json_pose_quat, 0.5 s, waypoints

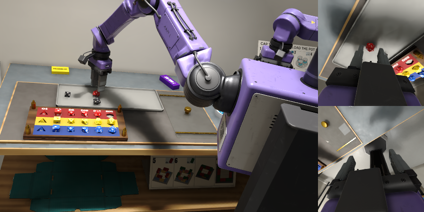R 357 19 1114, 0 0 -100, 0 -100 0, 94. L 422 619 914, 0 0 -100, -64 -76 0, 40. Base. Camera -661 319 1519, 86 3 -50, 15 -97 19
{"right": {"position": [0.357, 0.019, 1.114], "rotation": [0.000, -1.000, 0.000, 0.000], "gripper": 0.094}, "left": {"position": [0.422, 0.619, 0.914], "rotation": [0.001, 0.939, -0.343, 0.000], "gripper": 0.040}, "base": [0.000, 0.000, 0.000]}

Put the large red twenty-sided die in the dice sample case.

{"left": {"position": [0.423, 0.619, 0.887], "rotation": [0.001, 0.939, -0.343, 0.001]}}
